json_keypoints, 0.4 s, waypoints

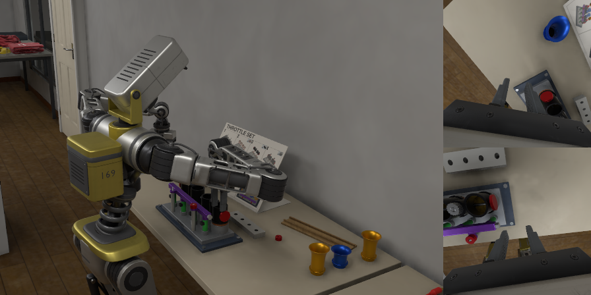R 307 -140 182, 0 0 -100, -5 -100 0, 37. L 400 361 185, 0 0 -100, 60 -80 0, 32. Base. Camera -679 -1356 931, 60 73 -33, 78 -63 2
{"right": {"points": [307.2, -140.2, 302.4, 308.8, -111.7, 182.4, 306.1, -169.1, 182.4]}, "left": {"points": [399.7, 361.2, 304.8, 415.9, 340.4, 184.9, 384.5, 382.3, 184.8]}, "base": [0.0, 0.0, 0.000]}

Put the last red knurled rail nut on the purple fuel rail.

{"right": {"points": [308.6, -139.3, 302.4, 308.9, -111.3, 182.2, 306.3, -168.7, 182.6]}, "left": {"points": [399.2, 363.2, 304.2, 415.4, 342.2, 184.3, 383.9, 384.1, 184.1]}, "base": [29.7, 2.7, 0.176]}
